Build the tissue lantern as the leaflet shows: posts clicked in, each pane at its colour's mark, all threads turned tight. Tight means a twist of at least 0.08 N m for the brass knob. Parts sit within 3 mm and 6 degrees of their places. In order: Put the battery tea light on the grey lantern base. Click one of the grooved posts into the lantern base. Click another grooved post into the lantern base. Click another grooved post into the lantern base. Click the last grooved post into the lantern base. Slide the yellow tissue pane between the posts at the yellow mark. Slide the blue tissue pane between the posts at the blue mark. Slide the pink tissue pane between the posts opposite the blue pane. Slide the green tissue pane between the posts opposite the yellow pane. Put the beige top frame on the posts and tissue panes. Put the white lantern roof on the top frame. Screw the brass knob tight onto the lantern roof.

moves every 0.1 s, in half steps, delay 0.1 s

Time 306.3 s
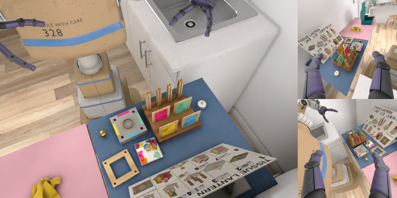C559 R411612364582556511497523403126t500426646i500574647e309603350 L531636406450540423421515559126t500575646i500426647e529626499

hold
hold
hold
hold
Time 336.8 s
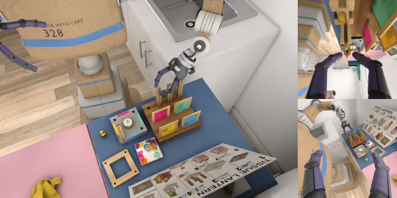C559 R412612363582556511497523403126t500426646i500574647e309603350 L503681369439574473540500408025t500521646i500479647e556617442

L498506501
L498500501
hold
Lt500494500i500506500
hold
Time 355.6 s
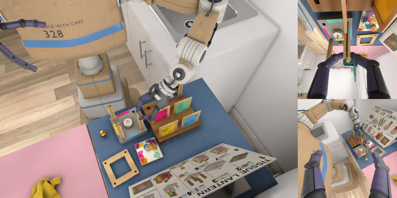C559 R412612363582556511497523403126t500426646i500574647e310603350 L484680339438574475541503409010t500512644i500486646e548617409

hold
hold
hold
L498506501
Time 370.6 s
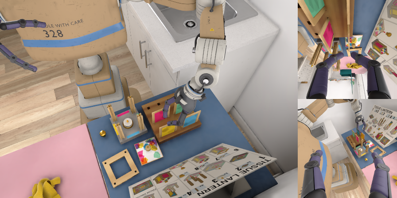C559 R412612363582556511497523403126t500426646i500574647e310603350 L510679334453586480540500408017t500517646i500483646e544608403

L500502500501500497500
L498500501
hold
hold
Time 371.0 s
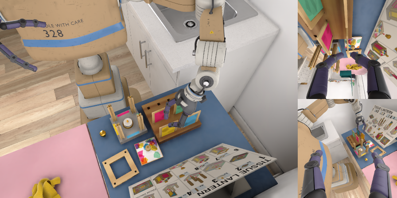C559 R412612363582556511497523403126t500426646i500574647e309603350 L511681333454586480540500408017t500517646i500483646e543609402

hold
L503514501
L504530500499498498500
L503530501
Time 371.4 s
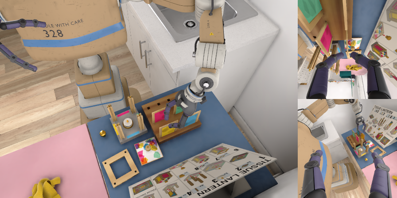C559 R412612363582556511497523403126t500426646i500574647e309603350 L511683333454587480540500408017t500517646i500483646e543610402

L501520502
L499510503
hold
hold
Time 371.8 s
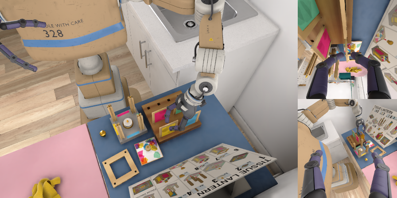C559 R412612363582556511497523403126t500426646i500574647e309603350 L512688333455587479541500409017t500517646i500483646e543612402

Lt500495500i500504500
hold
Lt500495500i500504500
Lt500495500i500505500
Lt500495500
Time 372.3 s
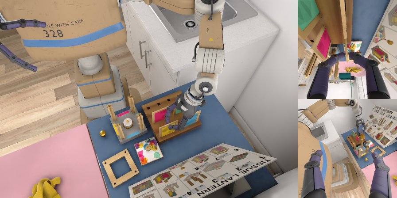C559 R412612363582556511497523403126t500426646i500574647e309603350 L512688333455587479541500409008t500512646i500487646e543612402

Lt500495500i500505500
Lt500495500i500505500
Lt500497498i500504498
Lt500493496i500512494
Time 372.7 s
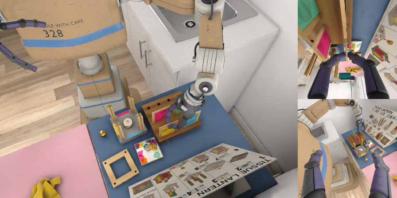C559 R412612363582556511497523403126t500426646i500574647e309603350 L512687333455587479541499409001t500507647i500490647e543612402

L497498502t500489493i500518490
Lt500488494i500518491
Lt500488494
hold
hold
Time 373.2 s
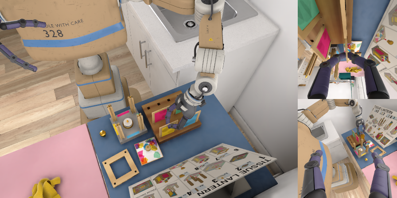C559 R412612363582556511497523403126t500426646i500574647e309603350 L512688333455587479541500409000t500507645i500491646e543612402

L499476503
L499454503
L498434504
L497418502e492452498
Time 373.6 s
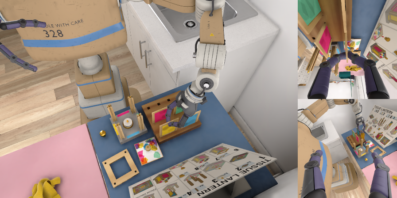C559 R412612363582556511497523403126t500426646i500574647e309603350 L512682333455587479541499409000t500507645i500491646e543610402

L497402502
L497392502
L491390504503494501500
L483396506503486501500e485440510
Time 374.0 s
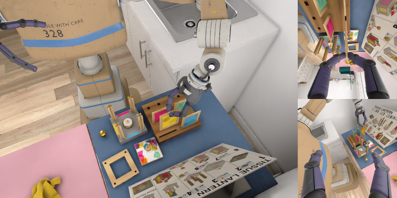C559 R412612363582556511497523403126t500426646i500574647e309603350 L512660333455587479542499409000t500507645i500491646e542599403

L469420508500478500500e496450524
L460450512500470500500e506474527
L454472511500464500500e510498520
L453486509500462500500e509508511
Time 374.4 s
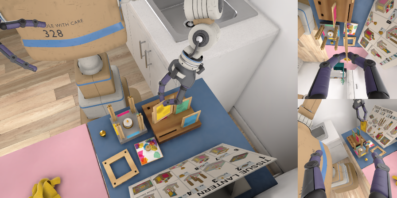C559 R412612363582556511497523403126t500426646i500574647e309603350 L505646334460587471558499418000t500507645i500491646e542589408

L452494510501462502500e505506504
L452494510499462503500e499498498
L453494509498462501500
L452494510500462500500
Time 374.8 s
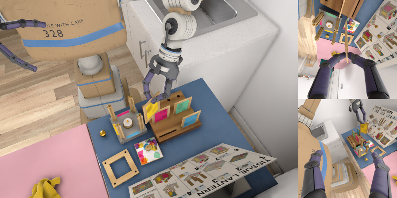C559 R412612363582556511497523403126t500426646i500574647e310603350 L495644335470587460579499439000t500507645i500491646e543590410

L452494510501464502500
L452494510501462502500
L452494510501462502500e460468468
L452494510500462500500e449452473
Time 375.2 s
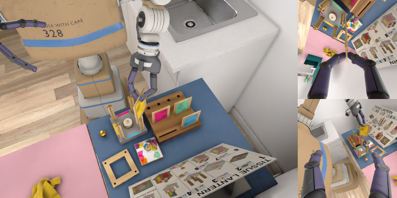C559 R412612363582556511497523403126t500426646i500574647e310603350 L485644337482587454593500463000t500507645i500491646e539586406

L453492509500462500500e437442476
L454492511500460500500e429442475
L453494509498460501500e420444476
L453494509499462503500e417452478
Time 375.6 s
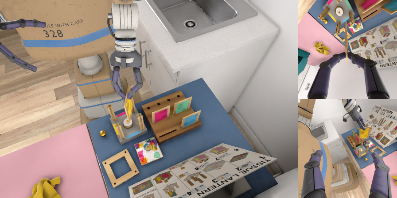C559 R412612363582556511497523403126t500426646i500574647e310603350 L475643338496586450600500491000t500507645i500491646e525574400

L452494510501462502500e408452483
L454494511500462500500e403460487
L453494509500462500500e400464493
L455496508500462500500e404474495
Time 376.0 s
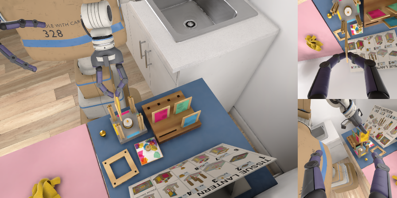C559 R412612363582556511497523403126t500426646i500574647e310603350 L465642340510586451598500520000t500507645i500491646e506564397

L459506507498466501500e419492488
L469518508498472501500e432502487
L482528505501484502500e453504490
L493532504501494502500e476508489
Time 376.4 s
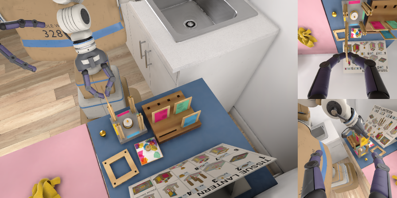C559 R411612363582556511497523403126t500426646i500574647e310603350 L457645341521586454591500542000t500507645i500491646e487561395

L500524504
L502512503
hold
L499500503
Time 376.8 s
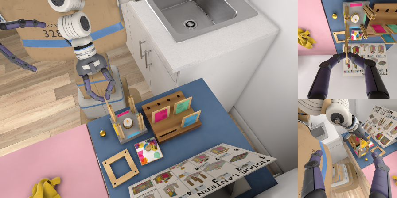C559 R412612363582556511497523403126t500426646i500574647e310603350 L457650341522587455590500543000t500507645i500491646e483562394

hold
L502498503
L504498502500498500500
hold
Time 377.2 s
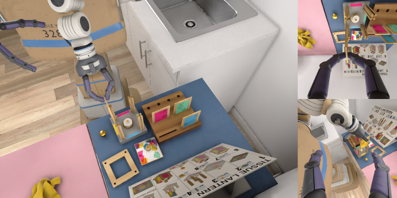C559 R411612363582556511497523403126t500426646i500574647e310603350 L457650341522587455590500543000t500507645i500491646e483562393

hold
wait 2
L503498505
hold
hold
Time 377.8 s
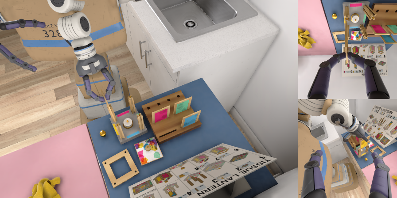C559 R411612363582556511497523403126t500426646i500574647e310603350 L457650341522587455590500544000t500507645i500491646e483562393

hold
L507504503498502501500
L511508502
L511506502
hold
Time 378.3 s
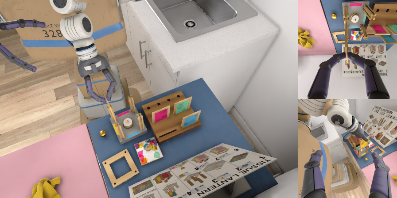C559 R411612363582556511497523403126t500426646i500574647e310603350 L458651341521586454590501543000t500507645i500491646e485563393

L501502502
L499504503
L500508504
L502508503
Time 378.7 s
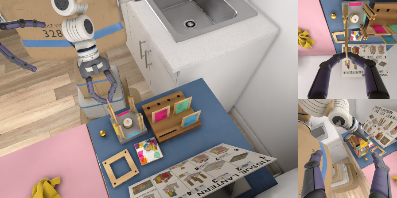C559 R411612363582556511497523403126t500426646i500574647e310603350 L458652341521586454590501543000t500507645i500491646e485563392

L502504503
L502500503
hold
hold
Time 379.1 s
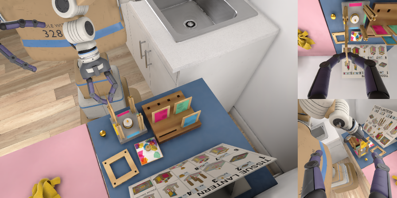C559 R412612363582556511497523403126t500426646i500574647e310603350 L458654341521586454590501543000t500507645i500491646e485564392

L501522502
L501548502
L501570502498500501500
L502582503
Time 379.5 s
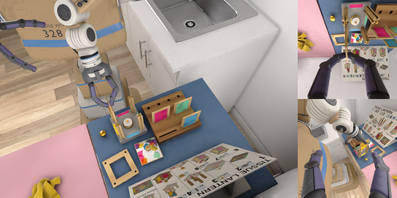C559 R411612363582556511497523403126t500426646i500574647e310603350 L458661340521586454590501543000t500507645i500491646e484567389

L502584503e481552463
L502576503e479550468
L500556504
L502536503e501536480
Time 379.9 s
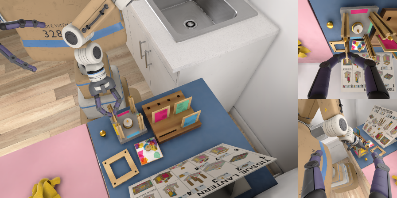C559 R411612363582556511497523403126t500426646i500574647e310603350 L458679341521586454590501543000t500507645i500491646e480578381

L502516503
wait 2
Lt500492496i500514494
Lt500497499i500505498
Lt500501500i500499500
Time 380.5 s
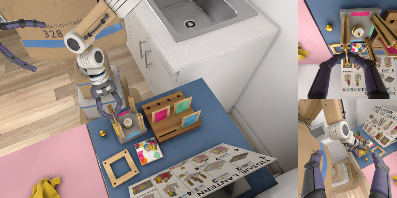C559 R411612363582556511497523403126t500426646i500574647e310603350 L458682341521586454590501543000t500507646i500490646e479582378

Lt500503500i500497500
Lt500505500i500495500
Lt500509500i500493500
L501496502
Li500498500
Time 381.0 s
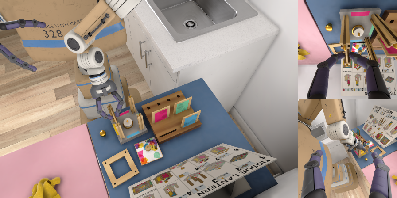C559 R412612363582556511497523403126t500426646i500574647e310603350 L458682341521586454590501543013t500514646i500485646e479582378

hold
hold
L502494503
L502476503
L505456504500502500500
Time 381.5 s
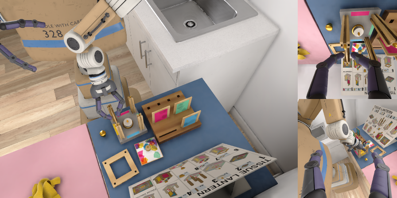C559 R411612363582556511497523403126t500426646i500574647e310603350 L459681341521586454590501543017t500517646i500484646e479582378

L515442505500508500500
L528444503498516501500
L544466505497524502500
L557488506497532502500
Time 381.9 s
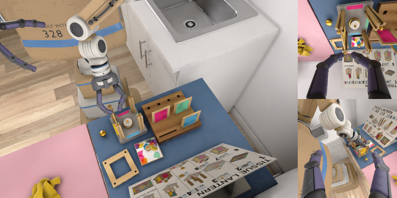C559 R411612363582556511497523403126t500426646i500574647e310603350 L462670341516586452594502535017t500517646i500484646e487575383

L563502505496536500500
L563506505496536500500e609516529
L562506507496536500500e618526543
L559504507496536500500e629550552
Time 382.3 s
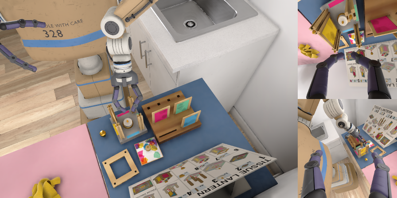C559 R412612363582556511497523403126t500426646i500574647e310603350 L475671341502584446599504509017t500517646i500484646e510575389

L563504505496536500500e634570568
L565504505496538500500e623572583
L563504505496538500500e603574588
L563504505496536500500e580572586
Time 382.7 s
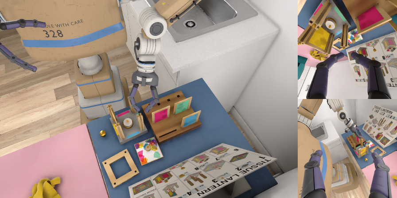C559 R412612363582556511497523403126t500426646i500574647e309603350 L488673342486583446598505482017t500517646i500484646e537588403

L564506504496536500500e558558582
L563504505494538502500e541544574
L562504503494538502500e527536556
L562504503496538500500e518534539
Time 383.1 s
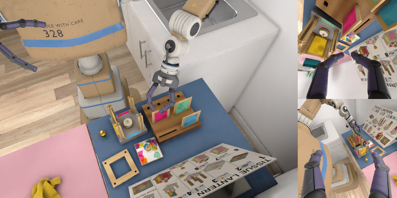C559 R412612363582556511497523403126t500426646i500574647e309603350 L502674343470581449590505456017t500517646i500484646e551600421

L562504503494538499500
L559504502494536499500
L559504502496538500500
L559504502496538500500
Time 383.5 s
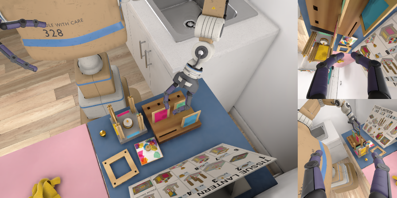C559 R412612363582556511497523403126t500426646i500574647e309603350 L515675343457579456574503433017t500517646i500484646e554606428

L559504502496538500500
L559504502496536500500
L554504503496534500500e481498445
L546504501497530499500e480504439
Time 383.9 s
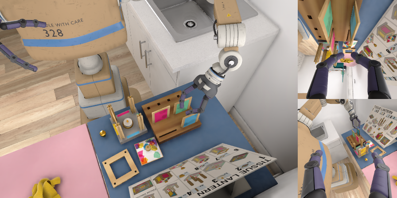C559 R412612363582556511497523403126t500426646i500574647e309603350 L528677344445577467553502415017t500517646i500484646e552605422

L530508502497520499500e480508451
L513512501497510499500
L504512502499504498500
L499508503
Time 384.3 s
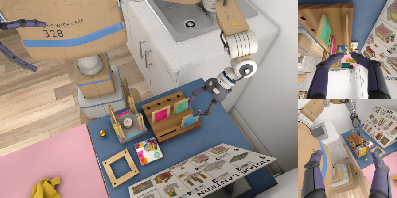C559 R412612363582556511497523403126t500426646i500574647e310603350 L534680344441576474541500409017t500517646i500484646e549607413

L499502503
hold
L498498501
hold
L497496502500502500500
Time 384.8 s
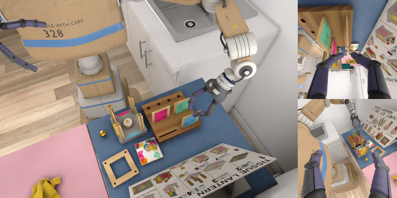C559 R412612363582556511497523403126t500426646i500574647e310603350 L535681344441576474541500409017t500517646i500484646e549607413

hold
hold
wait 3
L494496502
hold
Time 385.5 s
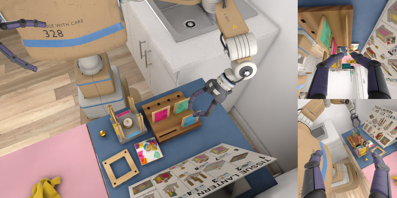C559 R412612363582556511497523403126t500426646i500574647e310603350 L534681344441576474540500408017t500517646i500484646e549607412

hold
hold
L500514500
L501528497
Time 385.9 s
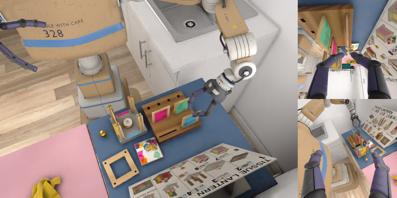C559 R412612363582556511497523403126t500426646i500574647e310603350 L534681343441576474540500408017t500517646i500484646e549607412

L499528498502498499500
L498520501
L498510504499500498500
hold
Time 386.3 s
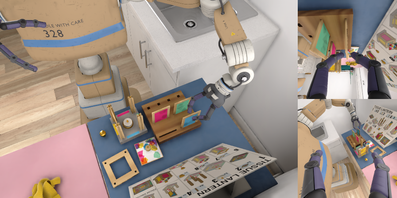C559 R412612363582557511497523403126t500426646i500574647e310603350 L534687343441577474541501409017t500517646i500484646e548610410

hold
L498496501t500496500i500504500
hold
hold
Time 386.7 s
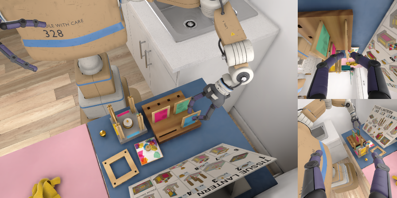C559 R412612363582556511497523403126t500426646i500574647e310603350 L535688343441577474540500409014t500516646i500485646e548611411

Lt500496500i500504500
Lt500496500i500504500
Li500504500
Lt500496500i500504500
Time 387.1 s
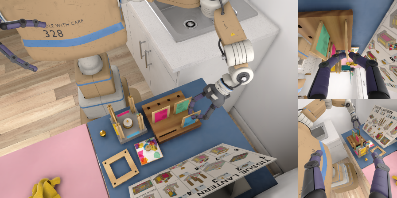C559 R412612363582556511497523403126t500426646i500574647e310603350 L535688343441577474540500409003t500510646i500490646e548611411

Lt500496500i500504500
Lt500499500i500503499
Lt500495497i500510495
Lt500490495i500517491
Lt500488494i500518491
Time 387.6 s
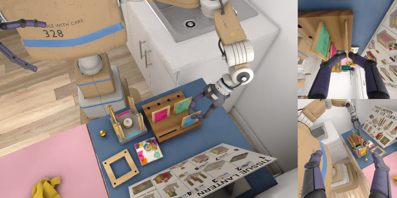C559 R412612363582556511497523403126t500426646i500574647e310603350 L535688343441577474540500409000t500509645i500492646e548611411

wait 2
L497476502
L497454502
L492434503
L482422502
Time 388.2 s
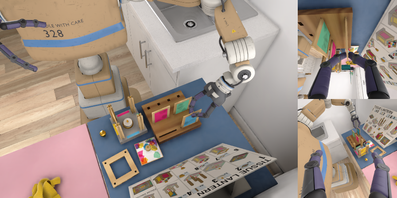C559 R412612363582556511497523403126t500426646i500574647e310603350 L535682343442577474541500409000t500508645i500493646e549606412

L456422498
L428426492
L411436491501498502500
L404446491
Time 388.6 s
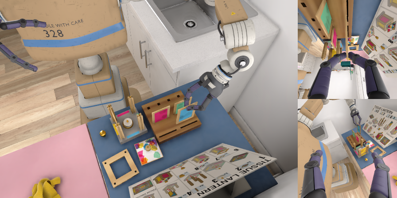C559 R412612363582556511497523403126t500426646i500574647e310603350 L526667342442577474541500409000t500508645i500493646e549601415

L401450490498498501500
L401450490
L401450490e485476481
L401450490501498502500e480474473
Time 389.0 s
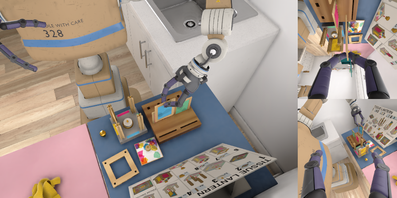C559 R412612363582556511497523403126t500426646i500574647e310603350 L505657339442577473542499409000t500508645i500493646e549599416

L398450490
L401454490
L414468492498500501500
L432488494498498501500
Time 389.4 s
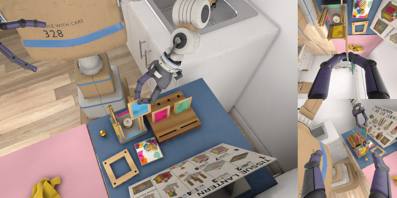C559 R412612363582556511497523403126t500426646i500574647e310603350 L483647337442577473543500410000t500508645i500493646e544593409

L457508497
L481524500
L494522502
L499510503
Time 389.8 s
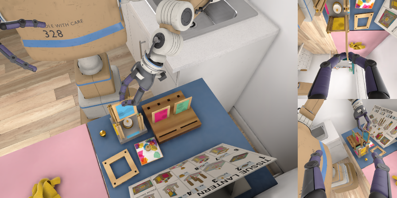C559 R412612363582556511497523403126t500426646i500574647e310603350 L473648335443577472544500410000t500508645i500493646e541594405

L499504503
hold
hold
L499498503
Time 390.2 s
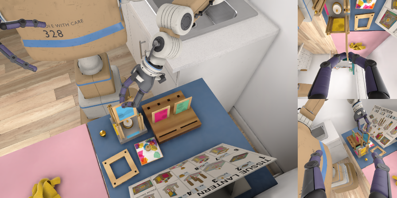C559 R412612363582556511497523403126t500426646i500574647e310603350 L473650335442577472544500410000t500508645i500493646e542595405

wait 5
L501498502
hold
hold
hold
L501502502
L503508501502502499500
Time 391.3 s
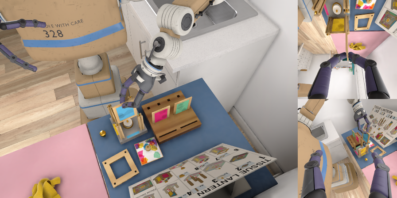C559 R412612363582556511497523403126t500426646i500574647e310603350 L473650335442577472544500410000t500508645i500493646e542595405

L503506501
L500502500
L499502503
L499506503
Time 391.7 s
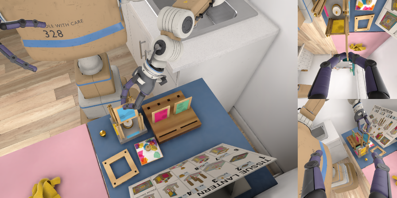C559 R412612363582556511497523403126t500426646i500574647e310603350 L474652335442577473543500410000t500508645i500493646e541596404

L499508503
L499508503
L499504503
hold
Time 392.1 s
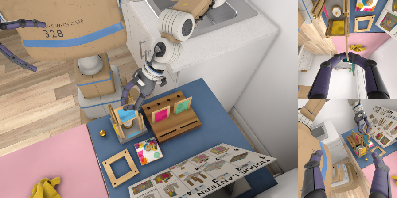C559 R412612363582556511497523403126t500426646i500574647e310603350 L474654335442577473543500410000t500508645i500493646e542597404

hold
L498520501
L498546501e499516491
L499570503
